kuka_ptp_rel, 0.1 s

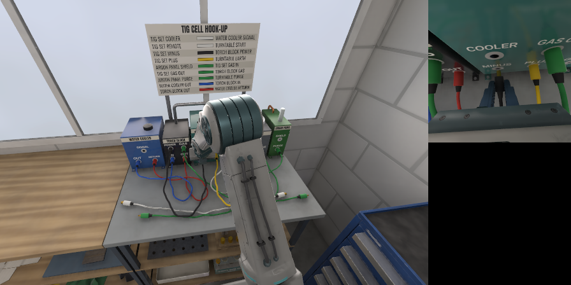R joints -14 31 -6 107 -17 12 28, 663 72 59, 52 -3 -85, -5 -100 0, 17. Torso joints 477. Base. Head -11 37. Camera 9 134 654, 79 -15 -60, -18 -98 0

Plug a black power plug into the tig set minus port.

PTP_REL {A1 0.16, A2 0.31, A3 0.11, A4 -0.37, A5 0.03, A6 0.03, A7 -0.09}
GRIP(0.2)
